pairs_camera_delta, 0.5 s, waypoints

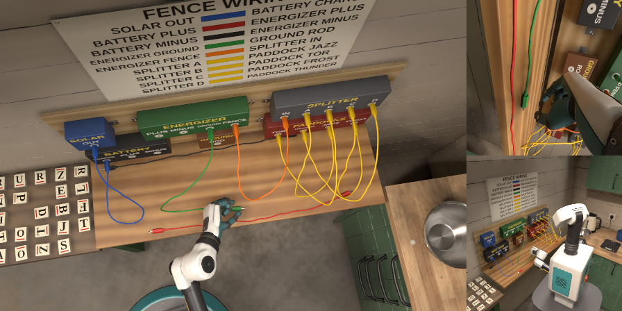R 2 158 1247, 75 -24 61, -47 -85 25, 12, tips 15 28 125, 15 66 125, 7 43 74, -10 40 66, -22 39 60. Base. Camera 1293, 0 -27 -96

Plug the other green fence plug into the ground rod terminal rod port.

position x=+0 y=-2 z=+9 rotation rx=+0.8 ry=-0.1 rz=+1.3 grip=+1 thumb thumb_x=+0 thumb_y=+0 thumb_z=+0 index index_x=+0 index_y=+0 index_z=+0 middle middle_x=+0 middle_y=+0 middle_z=+0 ring ring_x=+0 ring_y=+0 ring_z=-1 little little_x=+0 little_y=+0 little_z=+0
